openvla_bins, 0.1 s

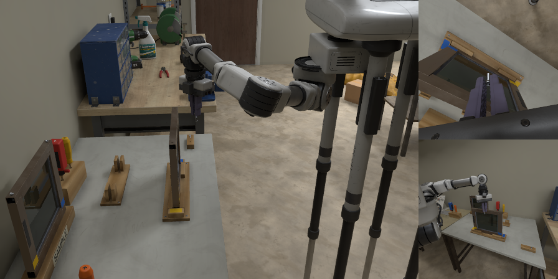R -45 -94 1414, 1 90 44, 74 30 -61, 8. Base. Camera 852, -1 -89 -45

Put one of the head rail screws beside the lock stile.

123 130 109 128 128 128 0 128 128 128
